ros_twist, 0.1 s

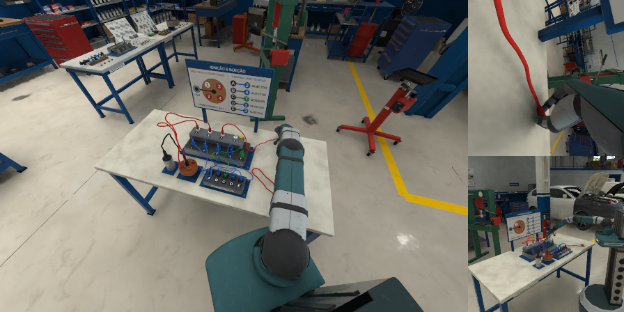R 722 -464 815, 1 -53 -85, 100 1 0, 1, tips 15 36 124, 17 60 125, 6 44 64. Base. Head -19 49. Camera 13 147 1622, 62 -22 -76, -33 -94 0

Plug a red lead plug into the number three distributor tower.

twist: {linear: {x: -0.001, y: -0.001, z: -0.008}, angular: {x: 0.00, y: 0.00, z: 0.00}}
gripper: {position: 0.000}
thumb: {thumb_x: 0.000, thumb_y: -0.021, thumb_z: 0.010}
index: {index_x: -0.006, index_y: 0.025, index_z: 0.010}
middle: {middle_x: 0.000, middle_y: 0.000, middle_z: 0.000}
cmd_vel: {linear: {x: 0.000, y: 0.000}, angular: {z: 0.00}}
head: {pan: 0.00, tilt: 0.00}
